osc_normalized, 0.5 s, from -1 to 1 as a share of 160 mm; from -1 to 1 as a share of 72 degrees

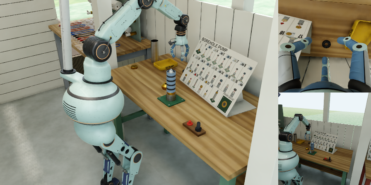R 582 -91 139, -1 0 -100, 66 75 -1, 77, tips 0 -47 146, 40 23 147, -40 24 146. Base. Camera -880 -1169 880, 61 62 -49, 69 -72 -6

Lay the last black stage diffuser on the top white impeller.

[0.345, 0.038, -0.409, 0.002, -0.001, 0.074, -0.09, 0.000, 0.000, 0.000, 0.000, 0.000, 0.000, 0.000, 0.000, 0.000, 0.000, 0.000, 0.000]
